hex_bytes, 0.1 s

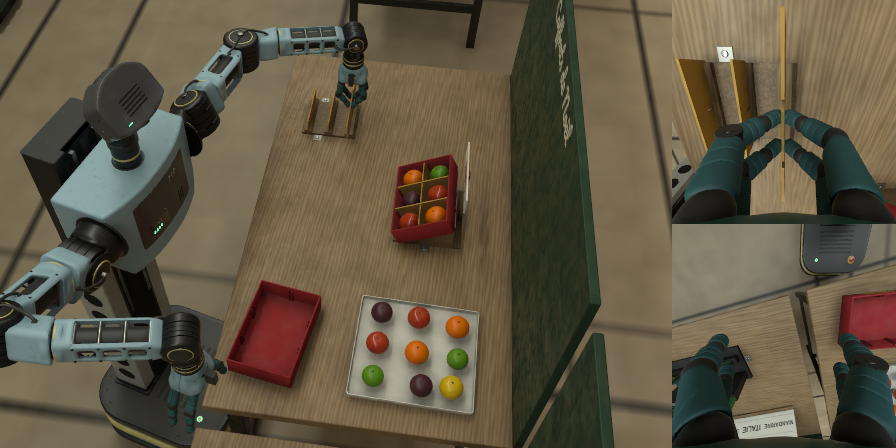R -253 1342 627, 0 100 0, 38 0 92, 112, tips 19 -66 131, 19 66 131, -19 66 131, -19 -66 131. L 62 1487 1625, 0 100 0, 99 0 -14, 0, tips 19 6 130, 19 -8 131, -19 -8 130, -19 6 130. Base. Camera 1581, 1 79 62, 100 -1 0

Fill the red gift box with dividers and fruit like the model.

8008008008008008000008008008008008008008008008008008008006F78157947FE80080EFFF800800800800800800800800800800800800800800800
